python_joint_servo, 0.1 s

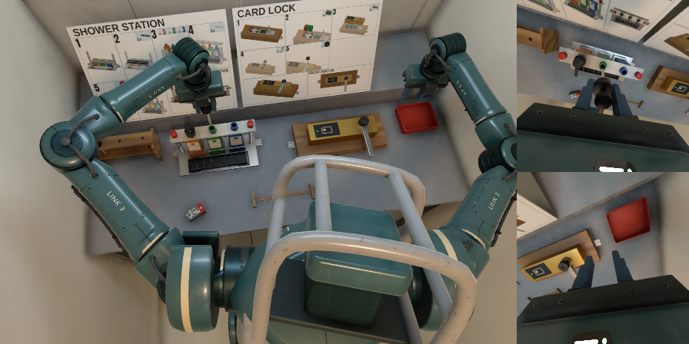R joints 84 44 -83 61 -95 90 17, 581 -357 190, 1 0 -100, 0 -100 0, 34. L joints 115 45 -115 93 -73 82 54, 495 238 270, 1 -1 -100, 18 -98 1, 31. Torso joints 444. Base. Camera 8 100 1089, 35 0 -94, 0 -100 0
right.servo_j([1.469, 0.760, -1.449, 1.071, -1.663, 1.575, 0.303])
right.gripper.move(0.034)
left.servo_j([2.004, 0.779, -1.999, 1.631, -1.270, 1.431, 0.946])
left.gripper.move(0.031)
torso.move(0.444)
base.move(0.000, 0.000, 0.000)

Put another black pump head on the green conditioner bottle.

left.servo_j([1.979, 0.781, -2.007, 1.634, -1.288, 1.405, 0.951])
left.gripper.move(0.015)
